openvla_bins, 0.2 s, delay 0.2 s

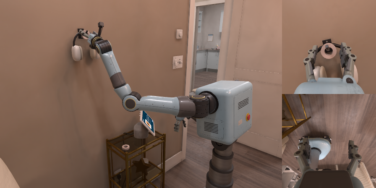R 359 319 1744, 9 98 20, 74 -20 64, 104. L -320 -361 1151, -56 -53 64, 73 6 68, 68. Camera 1451, -1 -96 -29

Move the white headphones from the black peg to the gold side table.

128 128 128 128 128 128 255 134 141 117 130 129 122 205
